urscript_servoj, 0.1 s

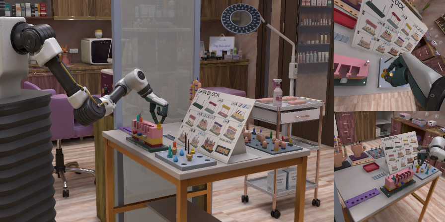R joints 9 30 99 -1 -88 58, 446 -476 153, 0 0 -100, 53 -85 0, 1, tips 15 35 124, 16 57 126, 7 44 64, -10 41 58, -22 41 52. Torso joints 438. Base. Camera -1363 -1357 588, 89 41 -19, 42 -91 0
servoj([0.1629, 0.5278, 1.7300, -0.0249, -1.5413, 1.0128])
rq_move(253)
set_thumb([0.015, 0.035, 0.124])
set_index([0.016, 0.057, 0.126])
set_middle([0.007, 0.044, 0.064])
set_ring([-0.010, 0.041, 0.058])
set_little([-0.022, 0.041, 0.052])
set_torso([0.438])
set_base([0.000, 0.000, 0.0000])

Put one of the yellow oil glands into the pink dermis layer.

servoj([0.2672, 0.4020, 1.7163, -0.0855, -1.5438, 0.8358])
rq_move(255)
set_thumb([0.015, 0.042, 0.122])
set_index([0.017, 0.049, 0.123])
set_middle([0.006, 0.044, 0.064])
set_ring([-0.010, 0.042, 0.058])
set_little([-0.021, 0.040, 0.053])
set_base([0.000, 0.000, -0.0001])
